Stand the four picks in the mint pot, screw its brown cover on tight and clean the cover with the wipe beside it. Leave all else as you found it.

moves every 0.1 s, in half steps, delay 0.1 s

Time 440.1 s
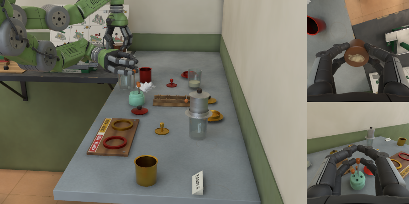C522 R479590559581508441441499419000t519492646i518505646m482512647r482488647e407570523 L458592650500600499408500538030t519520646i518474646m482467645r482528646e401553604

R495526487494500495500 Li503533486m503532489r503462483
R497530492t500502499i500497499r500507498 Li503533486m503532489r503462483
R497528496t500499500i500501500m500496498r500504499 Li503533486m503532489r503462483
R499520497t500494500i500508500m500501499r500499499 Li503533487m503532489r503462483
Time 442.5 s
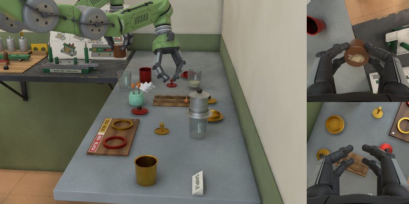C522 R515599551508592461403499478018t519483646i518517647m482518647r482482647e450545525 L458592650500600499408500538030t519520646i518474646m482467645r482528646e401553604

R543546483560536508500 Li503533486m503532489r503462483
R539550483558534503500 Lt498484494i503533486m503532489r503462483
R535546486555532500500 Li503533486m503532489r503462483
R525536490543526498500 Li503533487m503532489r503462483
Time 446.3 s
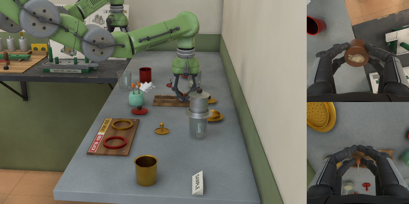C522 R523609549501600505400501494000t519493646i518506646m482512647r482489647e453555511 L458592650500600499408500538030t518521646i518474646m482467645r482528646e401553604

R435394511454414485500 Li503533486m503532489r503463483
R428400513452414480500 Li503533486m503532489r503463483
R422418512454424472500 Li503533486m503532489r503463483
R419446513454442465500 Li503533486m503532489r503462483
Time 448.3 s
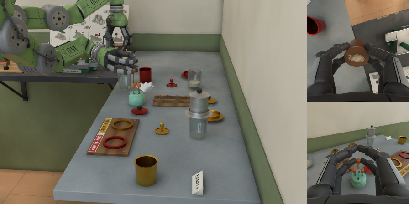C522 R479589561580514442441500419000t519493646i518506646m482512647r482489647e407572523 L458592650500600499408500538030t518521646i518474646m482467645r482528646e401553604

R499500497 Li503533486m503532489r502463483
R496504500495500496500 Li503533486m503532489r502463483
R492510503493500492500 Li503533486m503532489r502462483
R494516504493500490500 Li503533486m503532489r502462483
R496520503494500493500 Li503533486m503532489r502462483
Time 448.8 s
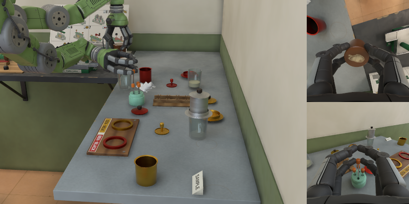C522 R478591561581509442441499419000t519493646i518506646m482512647r482489647e407571525 L458592650500600499408500538030t518521646i518474646m482467645r482528646e401553604

R497528501 Li503533486m503532489r502462483
R496528498t500501499i500497499 Li503533486m503532489r502462483
R497524496500500500500t500497500i500502500m500497499r500503498 Li502533486m503532489r502462483
R500516496t500492501i500508501m500503500r500497499 Li502533486m503532489r502462483
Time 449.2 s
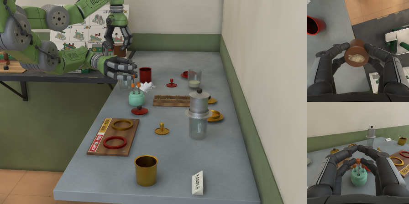C522 R478596562581505441441499419000t519492646i518506646m482512647r482488647e407571528 L458592651500600499408500538030t518521646i518474646m482467645r482528646e401553604

Rt500491501i500511501m500505500r500494500 Li502533486m502532489r502462483
R499500497m500505500r500494500 Li502533486m502532489r502462483
Rr500496500 Li502533486m502532489r502462483
Li502533486m502532489r502462483
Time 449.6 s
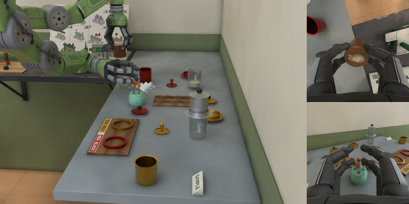C522 R478598562581505441441499419016t519483647i518516647m482517647r482483647e407570528 L458592650500600499408500538030t518521646i518474646m482467645r482528646e401553604

Ri500501500 Li502533486m502532489r502462483
R497498496t500496500i500504500m500503500r500497500 L503496493500498500500t499486495i502528490m502528492r502467487
R495496497502498501500t500491500i500510500m500509500r500491500 L514490480500494500500t499488496i503525491m503525493r502470488
R487500499503492504500t500486500i500514500m500514500r500486500 L531482462503486499500t499490497i503523493m503523494r502472490
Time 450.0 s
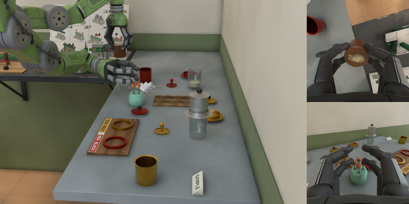C522 R478598562581505441441499419022t519481647i518519647m482519647r482481647e407571527 L459592650500600499407500537030t518521646i518474646m482467645r482528646e402553603

R472514502507484508500t500484500i500517500m500517500r500483500 L554472437503476499500i503522493m503522494r502473490
R458534505509478513500t500484500i500517500m500516500r500484500 L569466415500470500500i503523492m503522494r502473490
R451550506511474519500 L575464405500466500500t500488496i502525491m502524493r502471489
R451554506510474520500 L572468399500466500500t500486495i502528490m502527492r502469488
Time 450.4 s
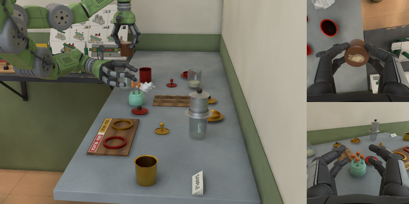C522 R472603564587515452452499412061t519461647i518538647m482538647r482462647e401577518 L471587636500600500402500520031t518521646i518474646m482466645r482528646e410550598

R463542505508480515500 L559478388501466498500i502528489m502527492r502468487
R476524504505486509500 L547486381501464498500i502528489m502527492r502468487
R488510501r500499500 L536494376498464499500t499487495i502528490m502527492r502468488
R496502498502498501500 L529498372498464499500i502527490m502526492r502469488
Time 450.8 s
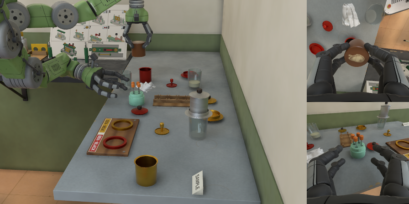C522 R465611565590525465464500407068t519458647i518542647m482541647r482459647e398580512 L483583612500600501400500494030t519521646i518474646m482467645r482528646e416548588

L521502371500464500500i502527490m502526492r502469488
L510506370500466500500i502527490m502526492r502469488
L494514371498466499500i502527490m503526492r502469488
L482518374499464497500i502527490m503526492r502469488
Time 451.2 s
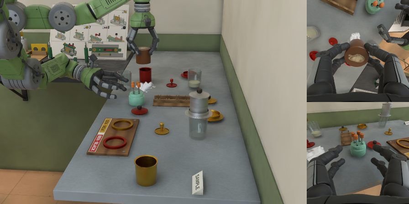C522 R465612565590526466464500407068t519458647i518542647m482541647r482458647e398580512 L487584585499600501405500469030t519521646i518474646m482467645r482528646e415550576

L475520380500466500500i503527490m503526492r502469488
Re502502501 L475518393500470500500i503527490m503526492r502469488e470484460
L481514423498478499500i503527490m503526492r502469488
L489508453498486499500i503527490m503526492r502469488
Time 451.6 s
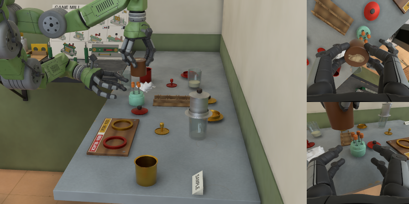C522 R465611565590526466464500407068t519458647i518542647m482541647r482458647e398580512 L483588561500600501415501448030t519521646i518474646m482467645r482528646e409550567

L494504480t499489496i503525491m503524493r503471489
Lt499493497i503519494m503517496r503477492
Li503519494m503517496r503477492
Li503518494m503517496r503477492
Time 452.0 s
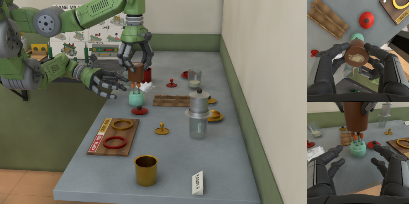C522 R466612565590526466464500407068t519458647i518542647m482541647r482458647e398581512 L482589557500600501417500444031t519521646i518474646m482467645r482528646e409551566

L498500499t499487496i503525491m503524493r503468488
L498510499t499482493i503532487m503531490r502462483
L499524497i503532487m503532490r502462483
L499540497497498501500i503533486m503532489r502462483
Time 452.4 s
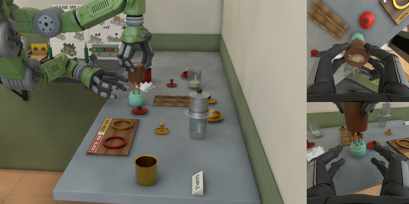C522 R465611565590526466464500407068t519458647i518542647m482541647r482458647e398581512 L482591558500600501417500444030t518521646i518474646m482467645r482528646e409552566

L497548496i503533486m503532489r502462483
L498546499500500500500i503533486m503532489r502462483
R498498499 L498538499i503532486m503532489r502462483
L496526498i503532486m503532489r502462483
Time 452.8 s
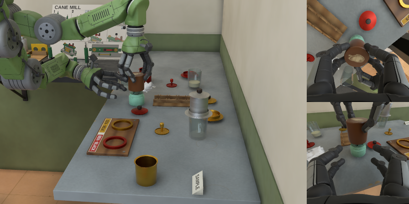C522 R465612565590526466464500407068t519458647i518542647m482541647r482458647e398581512 L482602557499600500417499444030t518521646i518474646m482467645r482528646e409559566

L496518498i503532486m503532489r502462483
L498512499i503532487m503532489r502462483
L498510499t499481492i502534485m503534488r502460481
L498510499500500500500t499478490i502538482m502538485r502456478
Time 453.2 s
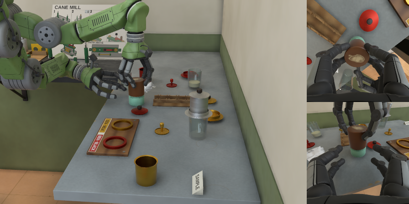C522 R465611565590526466464500407068t519458647i518542647m482541647r482458647e398580512 L482604557500600500417500444030t518521646i518475646m482467645r482528646e408560566

Lt499475488i502542478m502542482r502453474
Lt499474488i502544477m502544481r502451473
Li502544477m502544481r502453474
L496512500500518500500i502544477m502544480r502453474
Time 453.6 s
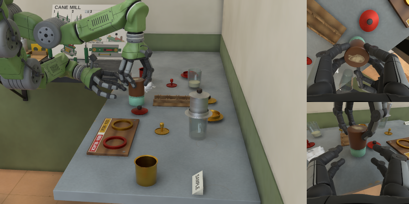C522 R465611565590526466464500407068t519458647i518542647m482541647r482458647e398581512 L482604557500600500417500444029t519520645i518475646m482467645r482528646e408560566

L494518499500562500500i502543477m502544481r502453474
L491522500500600500500i502543477m502544481r502453474
L492522503500618500500t500472485i500544476m500544482r500453476
L492522503501620503500
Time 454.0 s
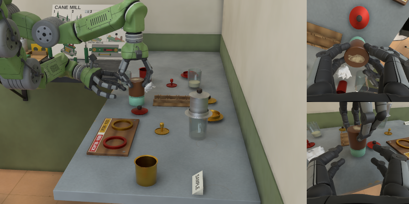C522 R465611565590525466464500407068t519458647i518542647m482541647r482458647e398580512 L481604557501600499400501501028t519519645i518475646m482467645r482528645e407559567

L494520504501620503500
L496520505501622503500
L496520505501622503500
L497520505501620503500
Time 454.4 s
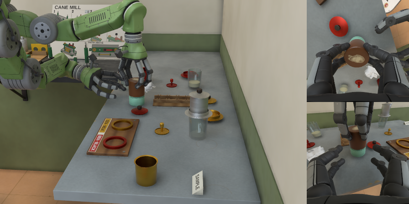C522 R465611565590525466464500407068t519458647i518542647m482541647r482458647e398581512 L481604558501600500437500577028t520519644i518475646m482467645r482528645e406556567

L499520506499620502500
L499520506499620502500
L500520504501620503500
L501520503502620501500
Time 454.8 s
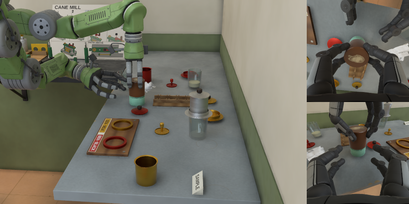C522 R465611565590525466464500407068t519458647i518542647m482541647r482458647e398581512 L481604560501600499518500598027t520519644i518475646m482467645r482528645e405553568

L502520501502622501500
L502520501501620503500
L503520499501620503500
L503520499502620501500
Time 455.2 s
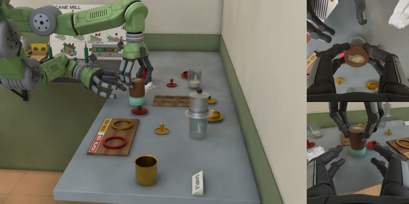C522 R465611565590525466464500407068t519458647i518542647m482541647r482458647e398581512 L482604560500600499587500550027t520519644i518475646m482467645r482527645e406549568

L502520496502622501500
L500520496502622501500
L501520494502620501500
L499520493500620500500e496506498
